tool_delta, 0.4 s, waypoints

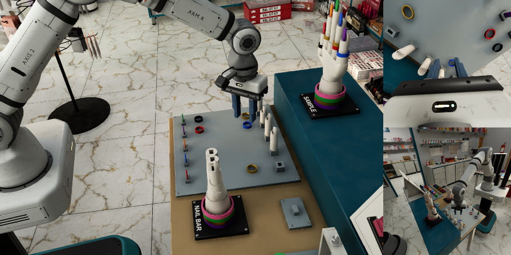R 77 581 803, -1 100 0, -80 0 60, 36. Camera 649, -7 60 80, 99 12 0

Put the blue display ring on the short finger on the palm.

R464515543500499510500
